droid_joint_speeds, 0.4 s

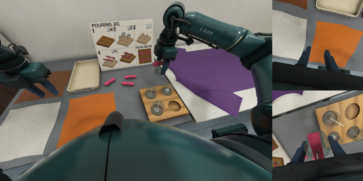R joints 88 48 -76 105 -88 103 -32, 446 -212 158, 0 0 -100, -100 2 0, 60. L joints 108 67 -97 119 101 -95 53, 381 280 162, 0 0 -100, 0 -100 0, 39. Torso joints 304. Base. Head -12 52. Camera 103 -15 446, 61 -12 -78, -20 -98 0

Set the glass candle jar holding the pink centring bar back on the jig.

[0.00, 0.42, 0.04, 0.65, 0.16, -0.03, 0.20, 0.49, 0.00, 0.00, 0.00, 0.00, 0.00, 0.00, 0.00, 0.65, 0.001, 0.000, 0.000, 0.000, 0.00, 0.00]
